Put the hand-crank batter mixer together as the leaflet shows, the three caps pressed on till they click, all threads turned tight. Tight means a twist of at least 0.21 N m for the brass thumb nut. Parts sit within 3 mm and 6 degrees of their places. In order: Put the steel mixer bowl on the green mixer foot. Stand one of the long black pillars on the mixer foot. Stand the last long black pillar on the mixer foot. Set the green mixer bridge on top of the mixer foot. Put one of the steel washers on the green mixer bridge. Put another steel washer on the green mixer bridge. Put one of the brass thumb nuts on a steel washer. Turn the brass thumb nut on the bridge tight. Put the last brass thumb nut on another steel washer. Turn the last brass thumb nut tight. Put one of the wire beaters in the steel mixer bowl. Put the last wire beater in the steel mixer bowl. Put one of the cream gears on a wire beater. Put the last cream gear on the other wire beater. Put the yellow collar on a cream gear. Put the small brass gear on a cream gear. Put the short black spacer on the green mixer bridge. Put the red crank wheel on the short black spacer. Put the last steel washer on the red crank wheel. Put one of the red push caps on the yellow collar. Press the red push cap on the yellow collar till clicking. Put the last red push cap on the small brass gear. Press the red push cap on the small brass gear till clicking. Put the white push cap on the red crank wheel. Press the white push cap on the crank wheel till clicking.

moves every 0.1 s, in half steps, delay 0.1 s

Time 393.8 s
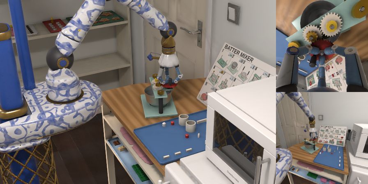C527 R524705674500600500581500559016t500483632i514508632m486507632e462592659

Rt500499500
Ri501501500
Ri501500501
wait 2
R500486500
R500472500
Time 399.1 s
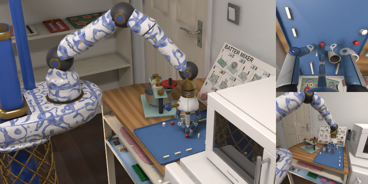C527 R539724609500600500513500599025t500476647i516509646m484509646e479609623

Rt500501500i501501500m499501500
Rt500502500i498499499m502499499
Rt500503499i496498498m504498498
Rt500500501i503501501m497501501
Rt500499501i504502502m496502502
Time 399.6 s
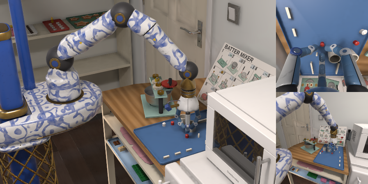C527 R539724609500600500513500599019t500480646i514508645m486508645e479609623

R500502500
R500508500
R498518500
R498526500
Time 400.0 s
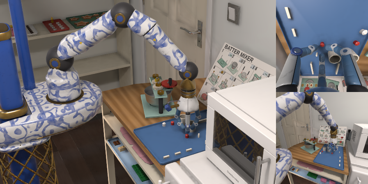C527 R539725609500600500513500599024t500479647i517510647m483510647e479609623

R498528500
R498526500
R498522500
R500516500
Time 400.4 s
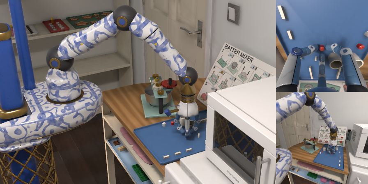C527 R539731608500600500513500599025t500479647i518510647m482510647e481612622

R500510500
R500506502
hold
Rt500503500i498499500m503499500
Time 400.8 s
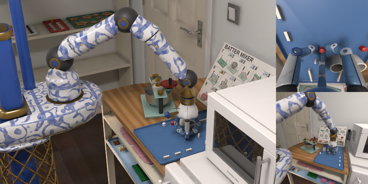C527 R539733609500600500513500599024t500479647i518510646m482510646e482613622

Rt500505500i496498500m504498500
Rt500505500m504498500
Rt500505500i496498500m504498500
Rt500505500i496498500m504498500
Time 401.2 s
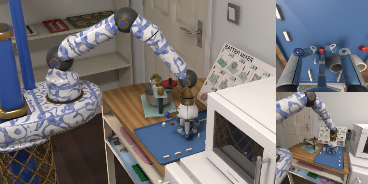C527 R539733609500600500513500599016t500484647i515508646m486508646e482614622

Rt500505500i496498500m504498500
Rt500501500i499500500m501500500
Rt500505497i494496496m507496496
Rt500509494i488493492m513492492
Rt500513493i484491490m516491490
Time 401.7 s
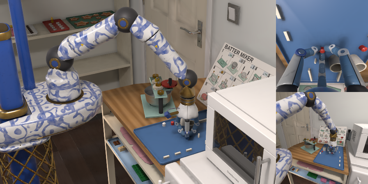C527 R539733609500600500513500599012t500487647i513507646m488507647e482613622

Rt500512494
hold
hold
R500488500
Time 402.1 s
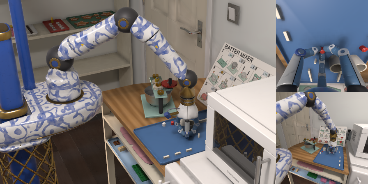C527 R539733609500600500513500599009t500488646i512506645m489506646e482614622

R498472500
R498450500500502500500
R497436506e478462516
R494424524500504500500
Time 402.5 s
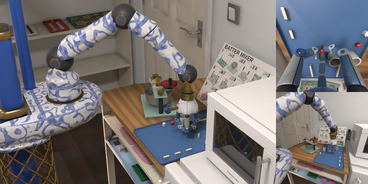C527 R539726609500600500514500599009t500488646i512506645m489507646e480610623

R486416545500506500500
R477420568500508500500
R474430582500510502500
R471440594502512502500
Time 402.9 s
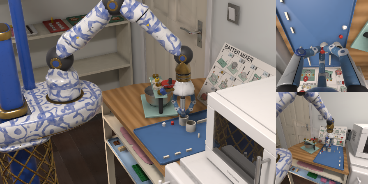C527 R535710619501600500518500598009t500489646i512506645m489507646e472599630

R469448597502514502500
R466454601500514500500
R466458603500514500500
R466458603502512502500
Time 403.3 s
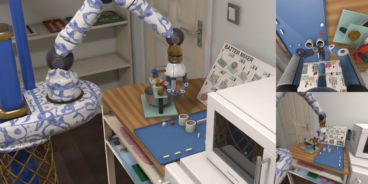C527 R528699640501600499528500596009t500489646i512506645m489507646e463590640

R468458601502512502500
R468458601502512500500
R468460603500514500500
R466462603500512502500t500510495i485493492
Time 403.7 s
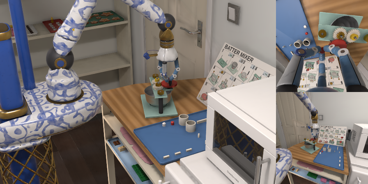C527 R521690661501600500536500593009t500489646i512506645m489507646e454584648

R468470601502510502500
R469488593502508500500
R474512582502506500500
R483534553500504500500
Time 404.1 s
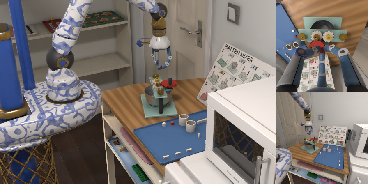C527 R514686681501600500543500590009t500488646i512507646m489507646e449582654

R494546522
R498538502
R500524500502500500500
R500510500
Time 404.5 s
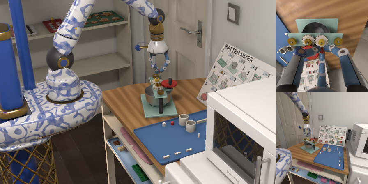C527 R513694686500600499544500590009t500488646i512507646m489507646e452585658

R500504498
hold
hold
hold
R496506498502500500500
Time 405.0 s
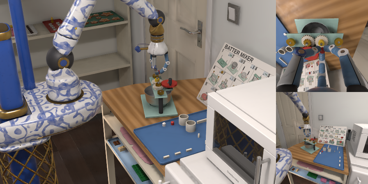C527 R513695686500600500544500590009t500488646i512507646m489507646e452585658

R492512495
R493512493504500498500
R494510495
R496508498
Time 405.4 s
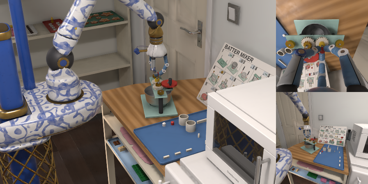C527 R512697685501600502544498590009t500488646i512507646m489507646e452585658

R498508498
hold
R500504500
R500506500
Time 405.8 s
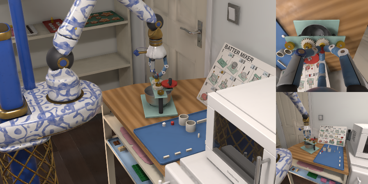C527 R511698684501600502544498590009t500488646i512507646m489507646e453585657

R500506500
R500506500
R500506500
hold
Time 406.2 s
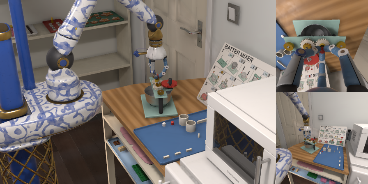C527 R511700685501600502544498590009t500488646i512507646m489507646e453585658

R500502500i484493491m516492491
hold
hold
R500500500t500513493i481491489m519490488
R500502500i482491489m518490488
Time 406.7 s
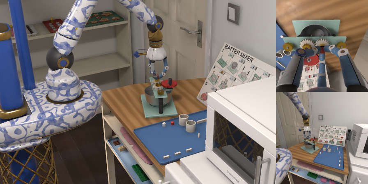C527 R511700685501600502544498590009t500488646i512507646m489507646e454586658

Rt500504498i494497497m507497497
Rt500499500i501500500m499500500
Rt500498500i501501500m499501500
Rt500498500i502501500m499501500
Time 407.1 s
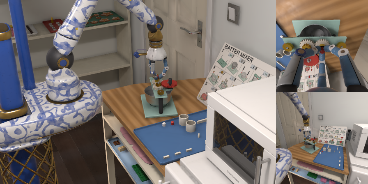C527 R511700685501600502544498590011t500488646i512507646m488507646e454586658

Rt500498500i502501500m498501500
Rt500498500i502502500m498501500
Rt500497500i502501500
Rt500497500
Rm499501500
Rt500498500
R500494500i501500501
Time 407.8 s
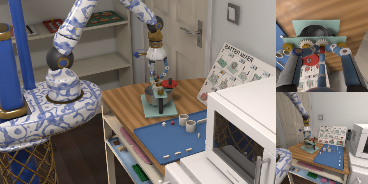C527 R511700685501600502544498590020t500482646i516509646m485509646e454586658

R500488500t500499501
R498484500
R498482502498500502500m499500500
R500484502
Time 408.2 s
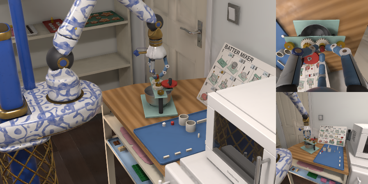C527 R511698685501600502544498590022t500481647i517509647m484509646e453585657

R502488502
R500492500
hold
hold
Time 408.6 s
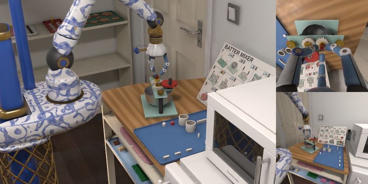C527 R511696685500600501544499590022t500481647i517509647m484509646e452584657

Rt500504500i497499500m502499501
Rt500506500i495498500m504498501
R500500500t500506500i495497500m504498500
Rt500506500i495497500m505497500
Rt500506500i495497500m505497500
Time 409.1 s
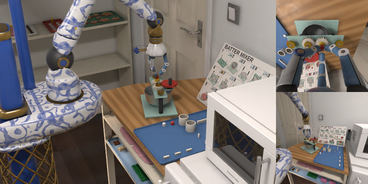C527 R511696685500600501544499590014t500486647i513508647m486508647e452584657

Rt500506500i495497500m505497500
Rt500506499i495497499m506497499
Ri495497499m506497499
R500500500t500503498i496498498m504498498
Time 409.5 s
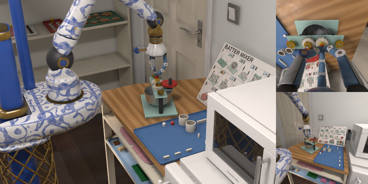C527 R511696685500600501544499590001t500493647i508505647m492505647e452584657

R500504500t500505498i494496497m505497497
R500508500m505497497
R500510500
R500510500
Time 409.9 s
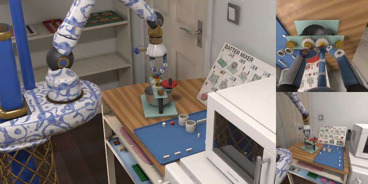C527 R511697685500600501544499590000t500494647i507504647m493505647e452585658

R500512500t500507496i492495495m507495495
R498516500
R498518500
R500518500t500507497m508495496
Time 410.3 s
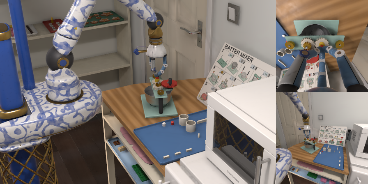C527 R511697685501600502544498590000t500494647i507504647m493505646e453585658

hold
hold
R500510500
R500504500
R500498500
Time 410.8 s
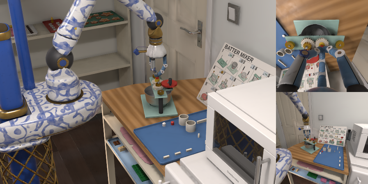C527 R511697685501600501544498590000t500494647i507504647m493505646e453585658

R500494500t500506497m507495496
R500494500t500502498i497497497m503497497
Rt500493499i504502499m496502499
Rt500488500i509505500m491505500
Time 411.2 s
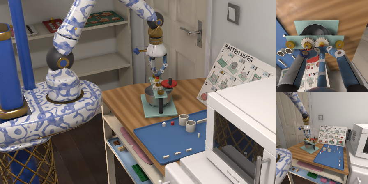C527 R511697685500600501544499590000t500494647i507504647m493504646e452585658

Rt500489501i509505501m491505501
Rt500493500i507504501
Rt500497500
hold
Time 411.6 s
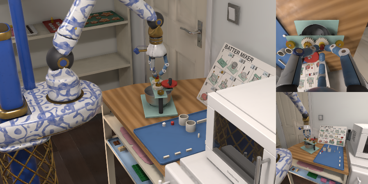C527 R511696685500600501544499590019t500482647i515509647m485509647e452585657

hold
R500504500
R500508500
R500512500
R498512500
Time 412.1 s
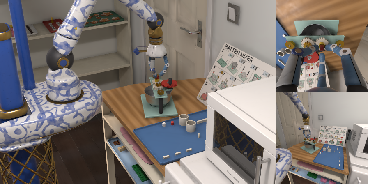C527 R511697685500600501544499590022t500481647i516510647m484510647e452585658

R498512500
R500510500
hold
hold
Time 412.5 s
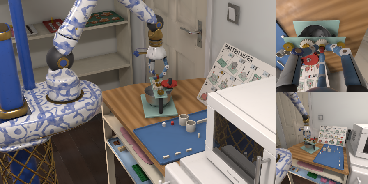C527 R511700685500600501544499590022t500481647i516510647m484510647e454586658

Rt500503500i497498500m503498500
Rt500505500i496497500m505497500
R500500500t500505500i496497500
Rt500505500i495497500m505497500
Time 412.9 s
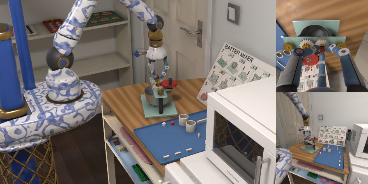C527 R511700685500600501544499590015t500484647i514508647m487508647e454586658

Rt500505500i495497500m501499500
Rt500501499i498499499m502498499
Rt500504497i495497496m507496496
Rt500506496i493496495m510494494
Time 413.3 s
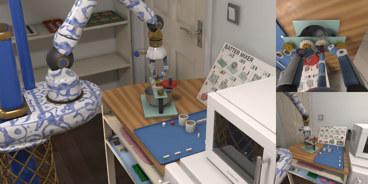C527 R511700685500600501544499590012t500486647i512507647m487507648e454586658

Rm509495495
hold
hold
Rm507496496
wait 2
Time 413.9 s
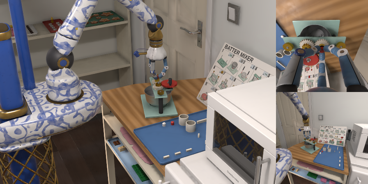C527 R511700685500600501544499590010t500487646i512506646m488507647e454586658

R500498500
R500496500
R500494500
hold
hold
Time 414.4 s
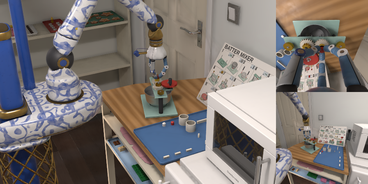C527 R511699685500600501544499590010t500487646i511506646m488507647e453586658

R500498500
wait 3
R500504500
R500506500t500504498i495497497m505496497
Rt500501499i498499499m502499499
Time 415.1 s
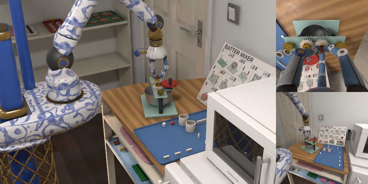C527 R511700685500600501544499590010t500487646i511506646m488507647e454586658

Rt500499500i501500500m499500500
Rt500499500i501501500m499501500
Rt500498500i502501500m499501500
Rt500498500i502501500m498501500
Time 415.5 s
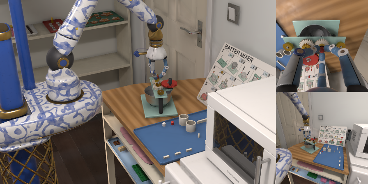C527 R511700685500600501544499590014t500485647i513507647m487508647e454586658

Rt500497500i503502500m497502500
hold
Rt500498500
Ri501501500
hold
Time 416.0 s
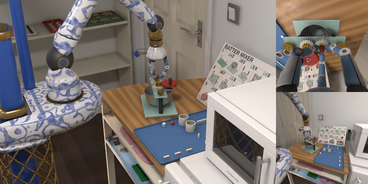C527 R511700685500600501544499590021t500481647i516509646m484510647e454586658

hold
R500486500
R500470498
R500450496500498500500
R501440490500494500500t500497500i502501500m498501500
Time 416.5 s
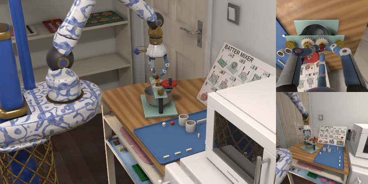C527 R511696685500600501544499590021t500481647i516509646m484510647e452585658

R510444463500484500500t500496500i503502500m497502500
R519456431500476500500t500497500
R527482412498468502500
R527504410498466502500
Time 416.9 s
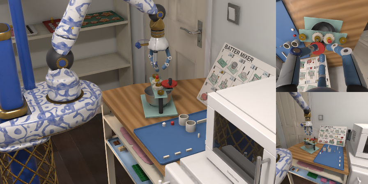C527 R514685675501600502532498595028t500478647i519511646m481511647e448581652

R524522414498464502500
R522526418498464500500
R522530420498464500500
R522534422498464500500
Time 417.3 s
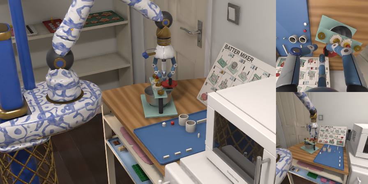C527 R519690658500600501507499600028t500478647i519511647m481511647e452582646

R521544424498464500500
R521552428498464500500
R520566434498466500500e544530476
R517578443500470498500
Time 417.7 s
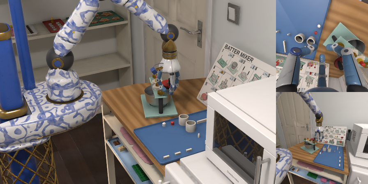C527 R524699642499600500481499598028t500478647i519511647m481511647e459587639

R509586465500478498500
R504584484498486498500
R500572496
R500556502
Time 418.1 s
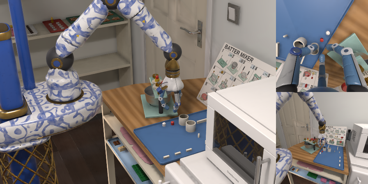C527 R526717635500600500467500594029t500478647i519511647m481512647e469595635

R500536500500500500500
R500522500
R500510500
hold
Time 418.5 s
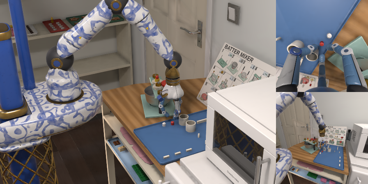C527 R526724635500600500467500594029t500478647i519511647m481512647e474599635

hold
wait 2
R498508500
R498518500
R498526498
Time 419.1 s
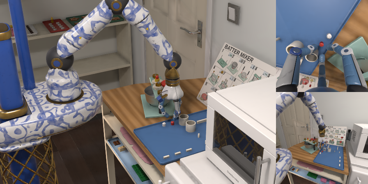C527 R526725636500600500467500594029t500478647i519511647m481512647e474600635

R498528498
R498524500
R500520500
R500516500
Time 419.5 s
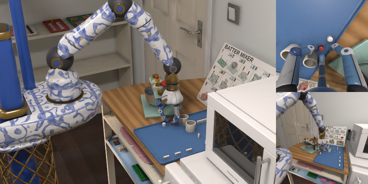C527 R526731635500600500467500594029t500478647i519511647m481512647e477603635

R500510500
hold
hold
Rt500503500i498499500m503498500
Rt500505500i496497500m505497500
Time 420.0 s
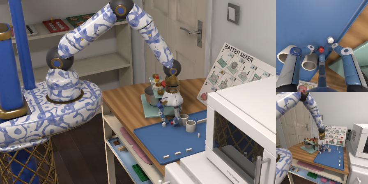C527 R526732635500600500467500594028t500478647i519511647m481511647e478604635

Rt500505500
Rt500505500i496497500m505497499
Rt500505500i496498500m505497499
Rt500505500i496498500m505497500
